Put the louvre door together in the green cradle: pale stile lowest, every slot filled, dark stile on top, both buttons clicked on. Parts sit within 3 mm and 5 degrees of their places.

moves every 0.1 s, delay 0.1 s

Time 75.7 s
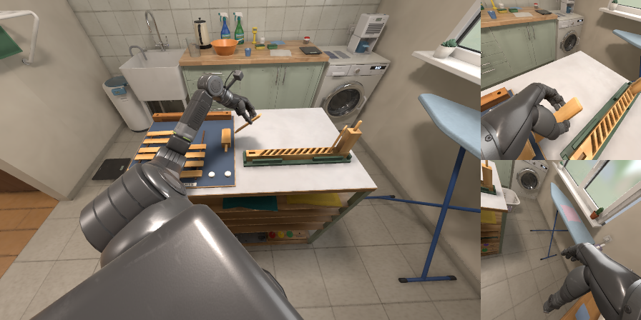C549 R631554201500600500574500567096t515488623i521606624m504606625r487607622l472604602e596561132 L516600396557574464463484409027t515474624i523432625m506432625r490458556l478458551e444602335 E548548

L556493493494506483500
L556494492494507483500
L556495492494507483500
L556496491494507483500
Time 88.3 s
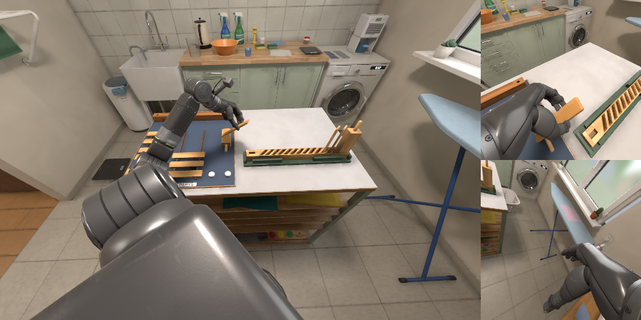C549 R631554201500600500574500567096t515488623i521606624m504606625r487607622l472604602e597561132 L502602390550581470469484406027t515475624i524433625m506434625r490457556l478459551e429600329 E548548

L558490500493507481500
L558491500493507481500
L558492499494507482500
L559494498494508482500
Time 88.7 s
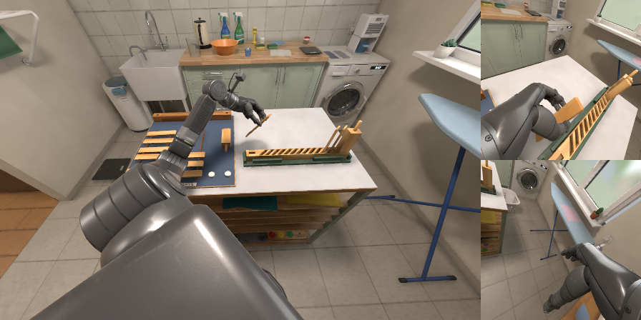C549 R631554201500600500574500567096t515488623i521606624m504606625r487607622l472604602e596561132 L525598389564563457456485412027t515475624i524433625m506434625r490457556l478459551e444604333 E548548

L559495497493507481500
L558497495493507481500
L559498494493507482500
L559500492494507482500
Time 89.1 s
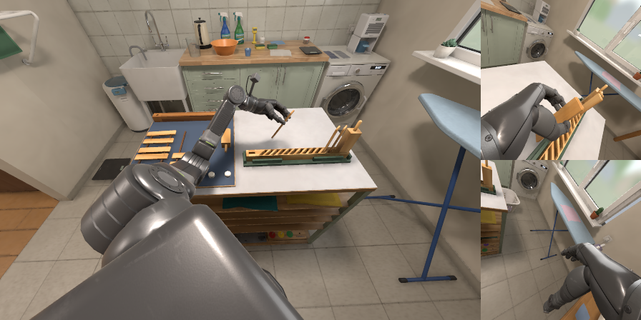C549 R631554201500600500574500567096t515488623i521606624m504606625r487607622l472604602e596561132 L549595387572541444443490419027t515475624i524433625m506434625r490457556l478459551e462607334 E548548

L557502490494507482500
L556506487493507482500
L554509484493506483500
L547511482495505487500
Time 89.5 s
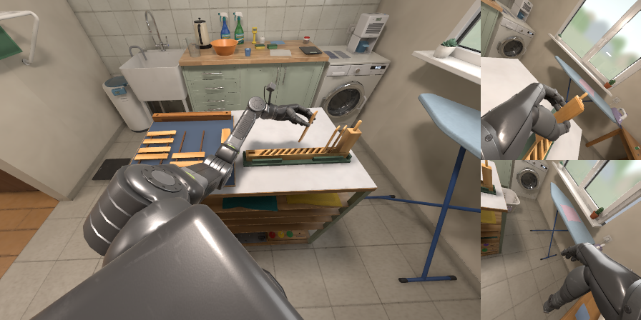C549 R631554201500600500574500567096t515488623i521606624m504606625r487607622l472604602e596561132 L572596381573517434433498426027t515475624i524433625m506434625r490457556l478459551e481608330 E548548

L533510484498502493500
L518506489499501497500
L506503494
L500500499
